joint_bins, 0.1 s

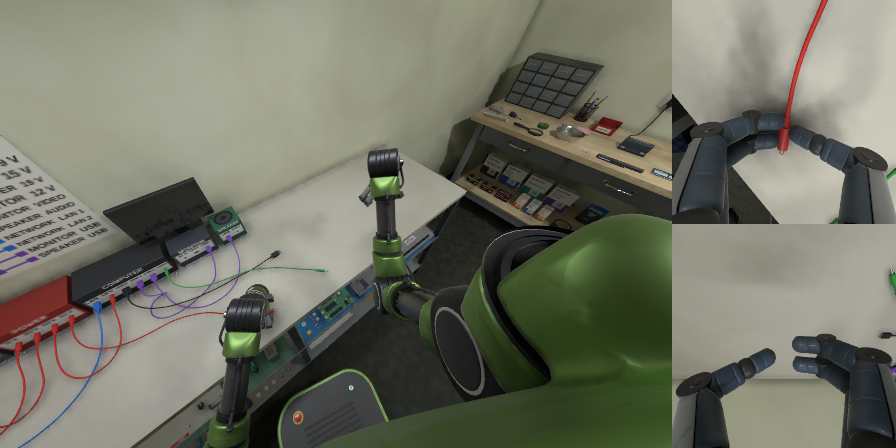R joints 16 24 117 -21 -102 -135, 584 -380 1045, 27 12 -96, -39 92 0, 16, tips 0 -17 130, 12 16 130, -12 16 130. L joints -27 -11 125 -11 -73 -165, 420 72 850, 4 -1 -100, 98 -19 4, 6, tips 0 13 129, 12 -8 130, -12 -11 130. Torso joints 600. Base. Head -24 50. Camera 103 -32 1601, 58 -26 -77, -41 -91 0

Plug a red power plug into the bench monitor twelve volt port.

128 128 128 128 128 128 32 128 128 128 128 128 128 128 128 128 129 129 131 129 124 127 0 128 128 128 128 128 128 128 128 128 128 128 128 128 128 128
